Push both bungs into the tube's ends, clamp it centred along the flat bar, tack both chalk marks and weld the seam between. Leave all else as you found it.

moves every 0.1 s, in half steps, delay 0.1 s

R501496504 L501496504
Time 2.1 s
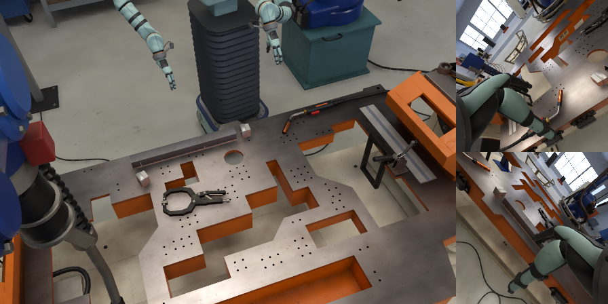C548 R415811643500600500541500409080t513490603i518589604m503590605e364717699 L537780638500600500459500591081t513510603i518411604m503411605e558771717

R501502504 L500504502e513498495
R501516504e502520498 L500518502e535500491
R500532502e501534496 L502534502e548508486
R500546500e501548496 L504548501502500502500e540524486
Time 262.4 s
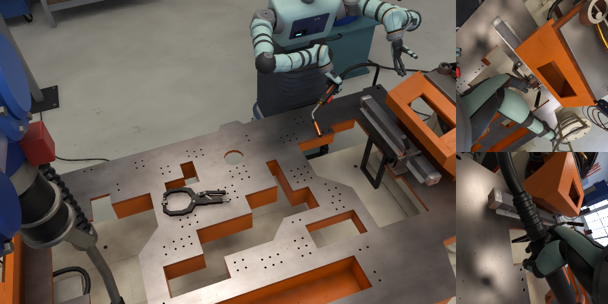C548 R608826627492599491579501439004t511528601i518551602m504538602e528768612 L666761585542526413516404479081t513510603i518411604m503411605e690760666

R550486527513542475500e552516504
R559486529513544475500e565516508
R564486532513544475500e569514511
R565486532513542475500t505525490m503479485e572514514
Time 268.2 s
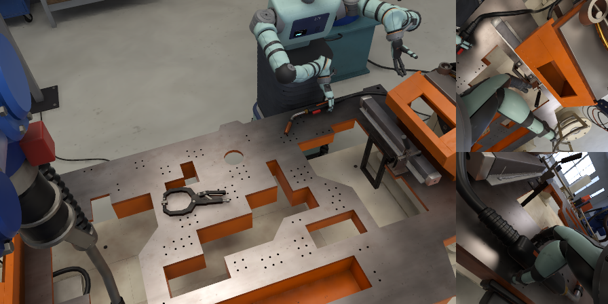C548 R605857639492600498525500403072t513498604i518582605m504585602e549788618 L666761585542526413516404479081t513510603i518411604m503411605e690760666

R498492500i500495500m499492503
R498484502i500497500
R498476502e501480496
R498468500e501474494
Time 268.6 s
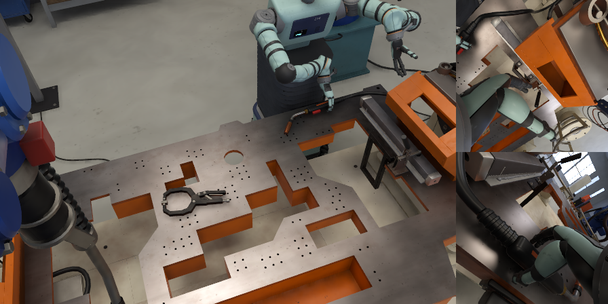C548 R605856639492600498526500403064t512501604i518577605m504578605e549785617 L666761585542526413516404479081t513510603i518411604m503411605e690760666

R498462500500498500500
R498456498502496498500t500498500i500502500m500502500
R491452494503494493500t500492500i500508500m500508500
R485450489504490489500t500489499i500509500m500512500 L496496503
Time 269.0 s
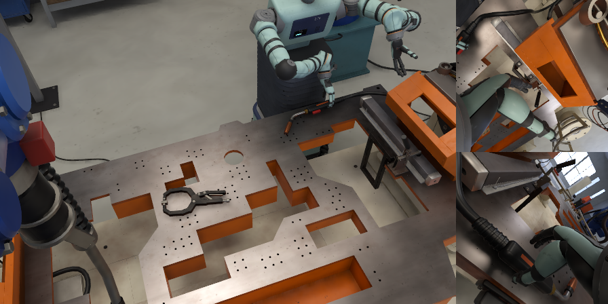C548 R605847638494600499528501404066t512500604i518579605m504579605e546779615 L666761585542526413516404479081t513510603i518411604m503411605e690760666

R478448484507486484500i500509499
R473444479508482480500
R473442475508478478500
R473444475510478480500
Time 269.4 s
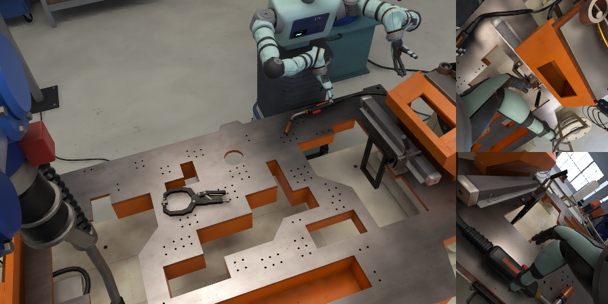C548 R600836634506600504539501408080t512490603i518588605m503590605e526774612 L666761585542526413516404479081t513510603i518411604m503411605e690760666

R475448476510480480500
R478454480507482482500
R483466485506486487500
R490476492504492491500
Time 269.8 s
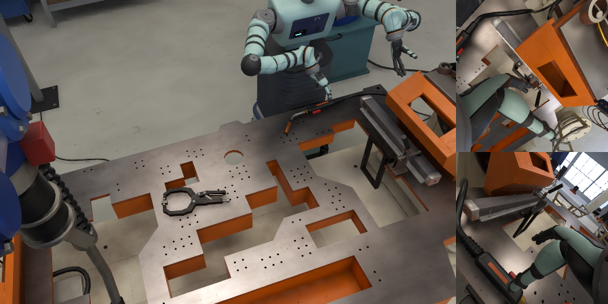C548 R596826629519597512552501415080t512490603i518588605m503590605e506769615 L666761585542526413516404479081t513510603i518411604m503411605e690760666

R495486497501496496500
hold
hold
R500498502
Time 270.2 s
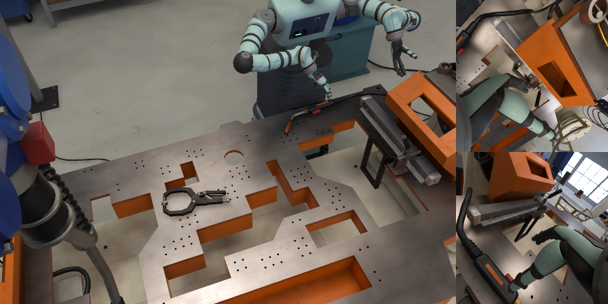C548 R595823628521597514555500416080t512490603i518588605m503590605e504768616 L666761585542526413516404479081t513510603i518411604m503411605e690760666

hold
hold
R500498502
R501498504
R501498504
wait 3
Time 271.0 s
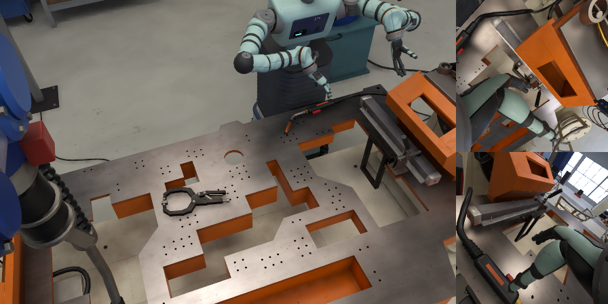C548 R595824628521597514555500416080t512490603i518588605m503590605e504768615 L666761585542526413516404479081t513510603i518411604m503411605e690760666

hold
hold
hold
hold
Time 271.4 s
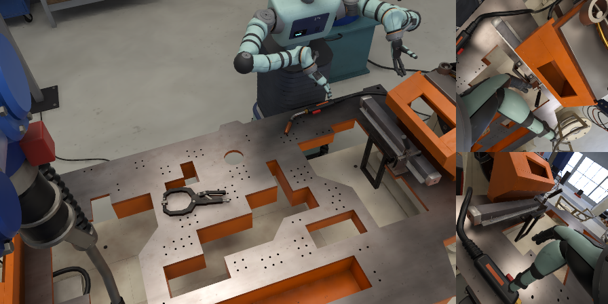C548 R595824628521597514555500416080t512490603i518588605m503590605e504768615 L666761585542526413516404479081t513510603i518411604m503411605e690760666

hold
hold
hold
hold
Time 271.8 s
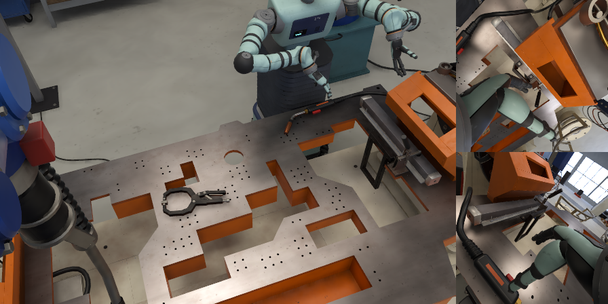C548 R595824628521597514555500416080t512490603i518588605m503590605e504768615 L666761585542526413516404479081t513510603i518411604m503411605e690760666

done
